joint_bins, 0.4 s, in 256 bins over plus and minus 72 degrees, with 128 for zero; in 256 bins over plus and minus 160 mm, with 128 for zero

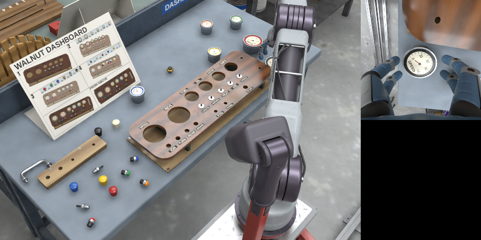R joints 57 55 65 0 60 -68, 654 -600 66, -1 1 -100, 98 19 -1, 86, tips 18 -51 146, 18 51 146, -18 51 146, -18 -51 146. Torso joints 441. Base. Camera -2 627 1184, 47 -48 -74, -72 -69 0

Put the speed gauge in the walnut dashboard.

128 130 129 127 125 129 152 128 129 128 128 123 128 128 123 128 128 133 128 128 128 128 128
